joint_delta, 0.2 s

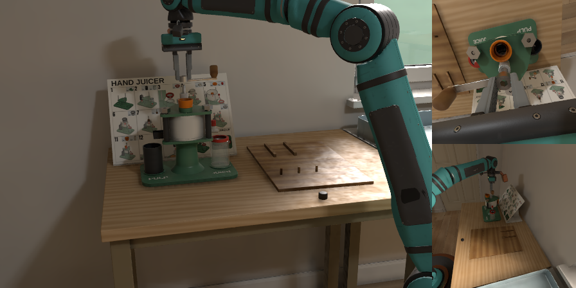R joints -35 16 68 0 95 40, 676 438 305, 0 -1 -100, 7 100 -1, 22. Camera -672 712 505, 92 -25 -29, -27 -96 -3

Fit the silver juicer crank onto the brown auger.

R500497522499481501494
